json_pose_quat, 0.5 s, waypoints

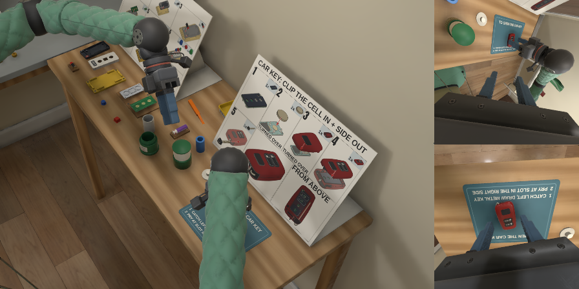R 749 -195 41, 0 0 -100, -35 94 0, 58. L 697 19 220, -9 -72 -69, 13 -70 71, 40. Base. Camera 423 -793 1116, 29 58 -76, 90 -43 1
{"right": {"position": [0.749, -0.195, 0.041], "rotation": [0.002, 0.176, -0.984, -0.002], "gripper": 0.058}, "left": {"position": [0.697, 0.019, 0.220], "rotation": [0.387, 0.919, 0.043, -0.065], "gripper": 0.040}, "base": [0.000, 0.000, 0.000]}

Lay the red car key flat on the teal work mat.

{"right": {"position": [0.749, -0.194, 0.142]}, "left": {"position": [0.697, 0.019, 0.221], "rotation": [0.388, 0.918, 0.043, -0.065]}}
